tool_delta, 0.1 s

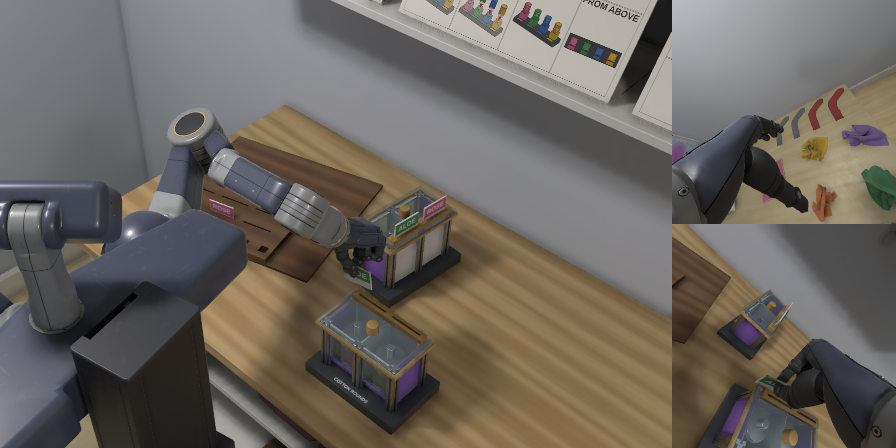R 50 1086 1113, 11 99 -4, 71 -5 70, 0, tips 15 37 125, 17 50 125, 6 45 63, -10 43 55, -22 42 51. L -763 1035 1070, 0 100 0, 85 0 -53, 96, tips 15 12 123, 21 -106 124, 4 -106 125, -13 -107 122, -28 -104 102. Base. Camera 1292, 1 66 75, 100 -1 0

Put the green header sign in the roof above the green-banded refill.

R442497499499499503501t503512496i501494497m500500500r500500500l500500500 L500500500 B500500500
